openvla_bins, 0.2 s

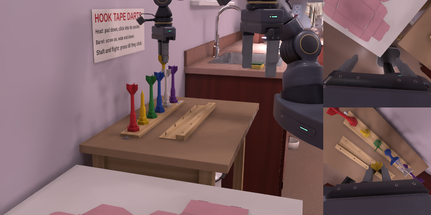R 7 -182 1423, 1 97 26, -42 -23 88, 21. L 208 -88 819, 1 97 26, -18 -25 95, 110. Camera 1266, 0 -97 -26

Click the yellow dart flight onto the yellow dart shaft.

102 140 99 128 128 128 0 128 128 128 128 128 128 255
